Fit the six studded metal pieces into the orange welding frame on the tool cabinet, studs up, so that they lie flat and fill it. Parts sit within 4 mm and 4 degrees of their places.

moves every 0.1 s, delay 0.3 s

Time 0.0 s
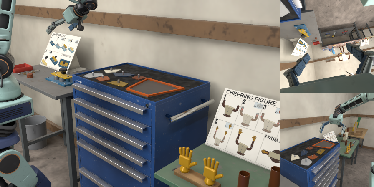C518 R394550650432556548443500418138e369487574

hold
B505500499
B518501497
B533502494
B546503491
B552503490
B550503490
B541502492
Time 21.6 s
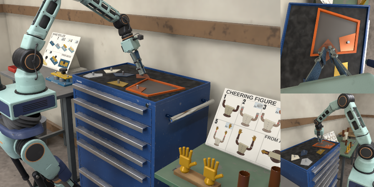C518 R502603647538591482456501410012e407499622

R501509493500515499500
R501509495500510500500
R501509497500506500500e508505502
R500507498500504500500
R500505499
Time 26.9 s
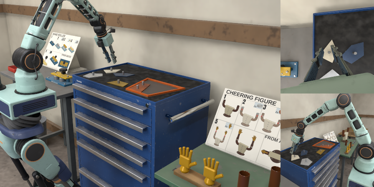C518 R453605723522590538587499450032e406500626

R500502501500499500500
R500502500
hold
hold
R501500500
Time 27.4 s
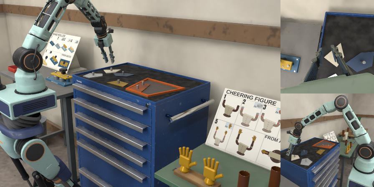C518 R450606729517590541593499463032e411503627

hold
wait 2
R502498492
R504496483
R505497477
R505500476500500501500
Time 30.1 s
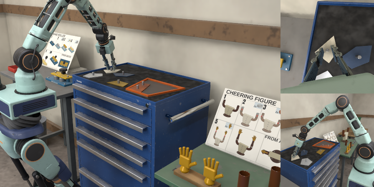C518 R454615718517590541593500463027e413502624

hold
hold
hold
hold
hold
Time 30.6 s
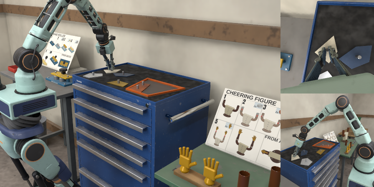C518 R454615718517590541593500463012e413502624

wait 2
R499495500
R500488499
R505479495501502500500
R511474488501504500500
R518477480500507500500
R525485472500511500500
R533491465500514500500
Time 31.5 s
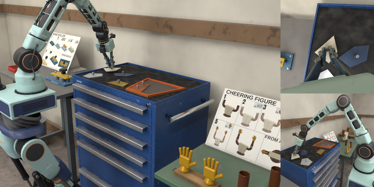C518 R455609717517590541592500461012e411500619

R537494459500515500500
R539497457500516500500
R539500457500517500500
R539500458499517500500
R539499457499516499500
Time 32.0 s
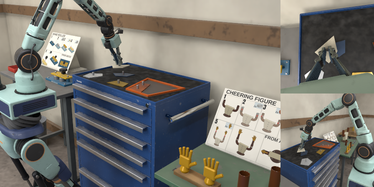C518 R469603701525590537582500443012e408496613

R538499458500516499500
R538499458500516500500
R537499460500515500500
R534500463500514500500
R528501468499513499500
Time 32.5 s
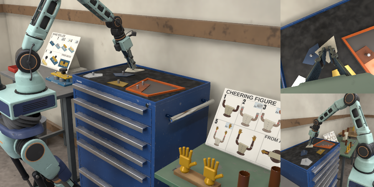C518 R490603677535590527561500421012e409495609

R524503474499511499500e509505498
R519506480500508500500e510506498
R515509483500506500500e509505500
R510509489500504499500
R506508493500503499500
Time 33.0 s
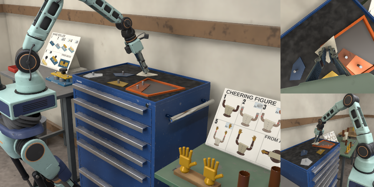C518 R508604659540590517539500408012e414498607

R502507496
R501505498
R501503499
R500501500
R500500500
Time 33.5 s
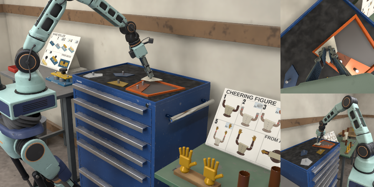C518 R513609653542590514532500405012e418500608

hold
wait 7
R500500500500501500500
R500502500
R500504501499501500500
R500504500
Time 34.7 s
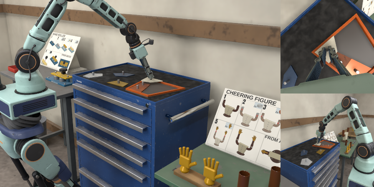C518 R513610653542590514532500405012e418500608

R500504500500500500500
R499503499
R499503500
R500502501
hold
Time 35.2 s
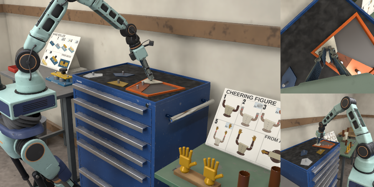C518 R513612653542590513531499405012e419501609

R500500500
hold
hold
R500500500500500500510
hold
hold
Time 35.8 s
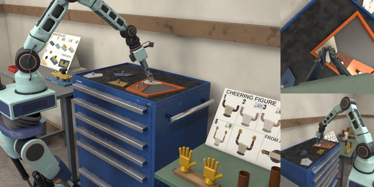C518 R513614653542590513531500405012e420502609

hold
R500497500
R500491500
R497484502500497500500
R493480507500492500500
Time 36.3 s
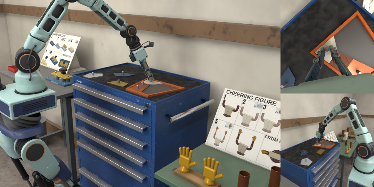C518 R513614653542590513531500405022e420502609

R486482514500485500510
R480488521500477501500
R474494528500469501500
R469498534500463500500
R465500537500459500500
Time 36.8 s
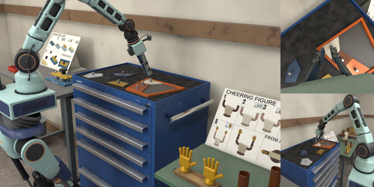C518 R509605657539590520547499411026e416499605

R463500539501457501500
R464500540501457501500
R465500540501457501500
R467501537501460501500
R473503531500467500500e526524504
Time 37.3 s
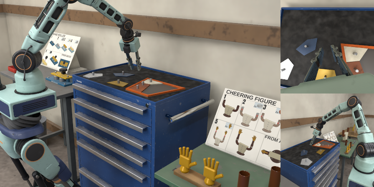C518 R491604676516590540594499465032e421500595

R479504523500476500500e520520507
R486504515501484501500e513514507
R493503508501491500500e508508504
R497503504500496500500e504504502
R498502502
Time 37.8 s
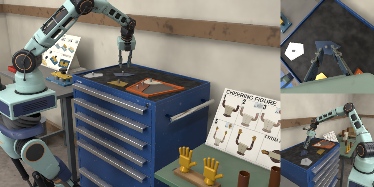C518 R476605694488590541596500527032e436513597

R500502500
hold
R501501500
hold
hold
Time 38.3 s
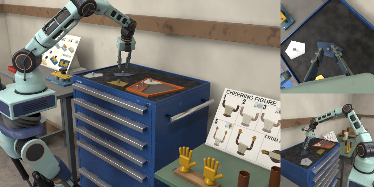C518 R475606695487590541595500531032e437514598

hold
R499509502
R499518503
R499520504501500500500
R499515503
R499509501
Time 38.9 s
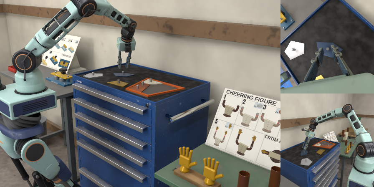C518 R475609695487590541595500531032e438516599

R500505501500500500468
R500502500
R500501500
hold
hold
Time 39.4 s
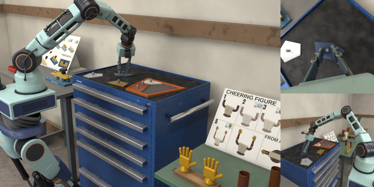C518 R474615696487590542595500531027e440518599

hold
hold
R500494500
R501487499500501500500
R503478496500505500500
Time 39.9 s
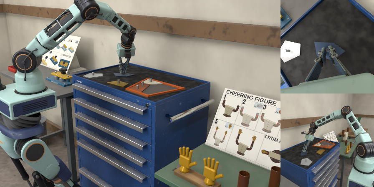C518 R474615696487590542595500531012e440518599

R506475492500510500500
R511478485500518500500
R516484479500525500500
R520490474500531500500
R523495471500536500500
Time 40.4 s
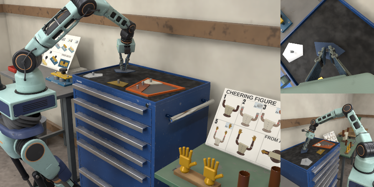C518 R476608695490590542597500523012e436513598

R523498470499538501500
R523499469499538500500
R524499470499538500500
R524498470500539500500
R524499470500539500500
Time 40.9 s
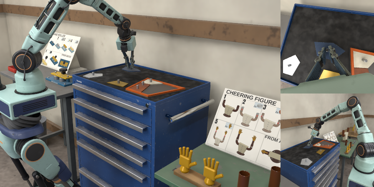C518 R488603679519590539590500457012e418498598

R525499470499539500500
R525499471499538500500
R525499471499539499500
R525499470499539499500
R525499471499538500500
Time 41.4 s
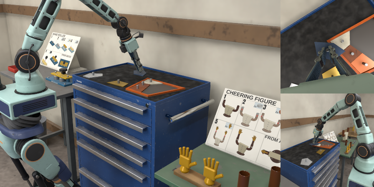C518 R501603662539590517538501407012e410496610

R525500472499536500500e515516520
R523500475499533499500
R519501478499529499500
R516503482500524499500
R513507485500519499500
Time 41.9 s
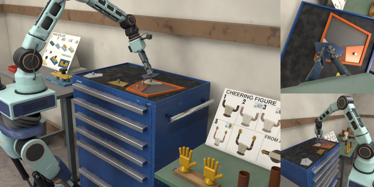C518 R514603648541591489474500403012e414502620

R510509488500515499500
R506509492500510499500
R504508495500506500500
R502506497500504500500
R501505498
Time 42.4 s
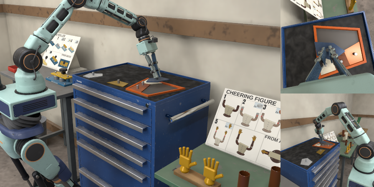C518 R522606638533590472436500423012e423511627

R501503500
R500501500
R500501500
hold
hold
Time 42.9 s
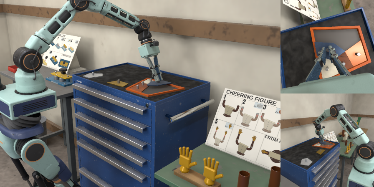C518 R523610637531590470431500428012e425514628

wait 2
R499501500499501499500
R498503500
R498504501499500500500
R499505500
R500504501
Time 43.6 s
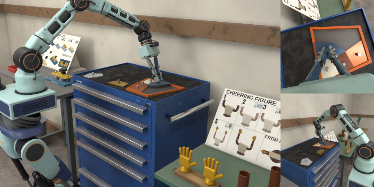C518 R523611637532590469430500428012e425514629

R500502501
R499500502
R499500502
R499501501
R500502500
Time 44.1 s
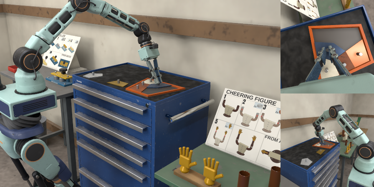C518 R523613637532590469430500428012e426515630

hold
hold
R500501500500500500510
hold
hold
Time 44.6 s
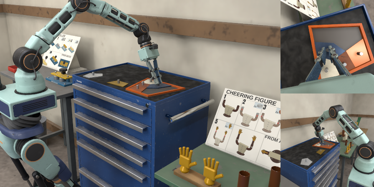C518 R523614638532590469430500428012e426515630

hold
R500496500
R500490500
R496484501500499500500
R490480503500498500500
